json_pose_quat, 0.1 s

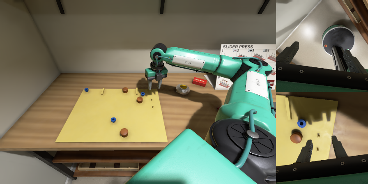R 481 -448 99, 1 0 -100, -37 -93 0, 47. L 350 351 329, 0 0 -100, 0 -100 0, 110. Base. Head -37 42. Camera 120 -51 529, 59 -45 -67, -61 -80 0
{"right": {"position": [0.481, -0.448, 0.099], "rotation": [0.000, -0.982, 0.187, -0.003], "gripper": 0.047}, "left": {"position": [0.350, 0.351, 0.329], "rotation": [0.002, -1.000, 0.000, 0.001], "gripper": 0.110}, "base": [0.000, 0.000, 0.000], "head": [-0.650, 0.726]}

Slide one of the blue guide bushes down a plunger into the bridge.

{"right": {"position": [0.510, -0.428, 0.088], "rotation": [0.000, -0.994, 0.112, -0.004]}, "left": {"position": [0.350, 0.351, 0.328]}, "head": [-0.647, 0.726]}
